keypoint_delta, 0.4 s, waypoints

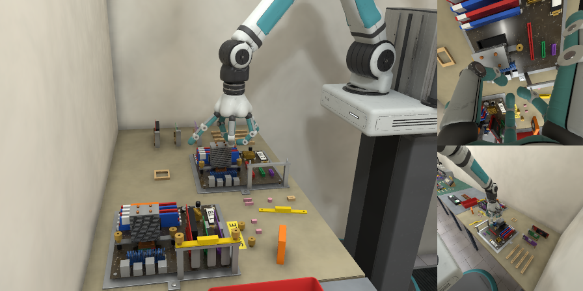R 43 407 1017, -1 100 0, 52 1 -85, 25, tips 0 -21 132, 112 -37 129, 12 17 132, -12 17 132, -112 -37 129. Base. Camera 1332, 0 38 93, 100 -1 0

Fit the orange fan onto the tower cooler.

R538501364492500486510499514t500499500i499500501m500500500r500500500l500500500 B500500500
